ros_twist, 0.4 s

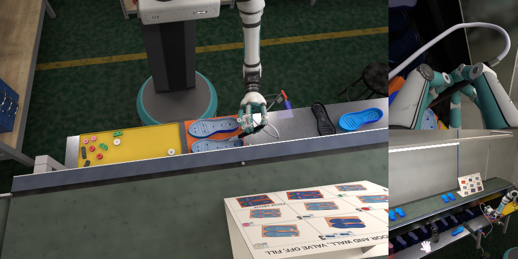R 656 265 158, 97 -18 -17, -11 -92 36, 16, tips 0 -10 139, 11 -10 141, 9 17 143, -8 18 144, -11 -9 142. Base. Camera 1037 -17 1035, -43 6 -90, 15 99 0

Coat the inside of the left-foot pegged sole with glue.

twist: {linear: {x: 0.053, y: 0.008, z: 0.035}, angular: {x: 0.00, y: 0.00, z: 0.01}}
gripper: {position: 0.001}
thumb: {thumb_x: 0.000, thumb_y: -0.002, thumb_z: -0.002}
index: {index_x: 0.000, index_y: 0.000, index_z: 0.000}
middle: {middle_x: 0.000, middle_y: 0.000, middle_z: 0.000}
ring: {ring_x: 0.000, ring_y: 0.000, ring_z: 0.000}
little: {little_x: 0.000, little_y: 0.000, little_z: 0.000}
cmd_vel: {linear: {x: 0.000, y: 0.000}, angular: {z: 0.000}}
